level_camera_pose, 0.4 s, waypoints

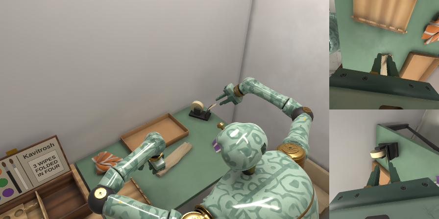R 283 934 1197, -66 70 28, 64 72 -28, 25. L -88 967 746, -10 98 15, -57 -18 80, 16. Base. Camera 1087, -2 64 77, 100 4 0
R571734549434570528564572472025 L478742437490598515443482580016 B500500500

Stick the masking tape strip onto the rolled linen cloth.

R566742552434570529564572472025
